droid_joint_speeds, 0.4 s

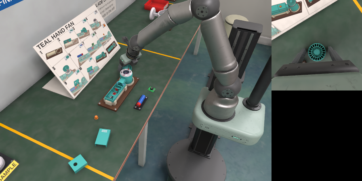R joints 80 21 -10 115 -21 21 44, 7 -535 16, -19 -40 -90, -90 43 0, 79. Torso joints 466. Base. Camera 880 -61 775, -65 -31 -69, -43 90 0

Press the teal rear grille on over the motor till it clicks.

[0.00, 0.00, 0.00, 0.00, 0.00, -0.01, 0.00, 0.32, 0.000, 0.000, 0.000, 0.000]
